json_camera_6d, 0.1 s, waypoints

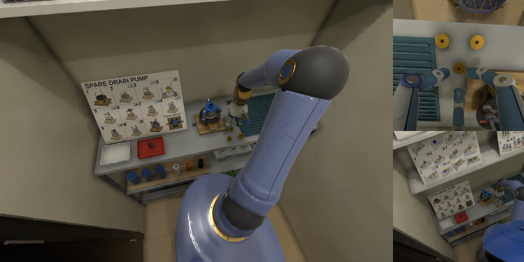R 186 -40 776, 0 58 81, -97 -20 14, 35, tips 0 -25 146, 21 12 146, -23 13 146. Base. Head -11 55. Camera 674, 0 -58 -82
{"arm": {"position": [0.186, -0.040, 0.776], "rotation": [-0.242, 0.790, -0.564, -0.970, -0.200, 0.137], "gripper": 0.035, "thumb": [0.000, -0.025, 0.146], "index": [0.021, 0.012, 0.146], "middle": [-0.023, 0.013, 0.146]}, "base": [0.000, 0.000, 0.000], "head": [-0.185, 0.953]}

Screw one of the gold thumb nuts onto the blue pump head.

{"arm": {"position": [0.186, -0.030, 0.789], "rotation": [-0.223, 0.794, -0.565, -0.975, -0.185, 0.124], "gripper": 0.037, "thumb": [0.000, -0.026, 0.146], "index": [0.023, 0.013, 0.146], "middle": [-0.022, 0.013, 0.146]}, "base": [0.000, 0.000, 0.000], "head": [-0.186, 0.948]}
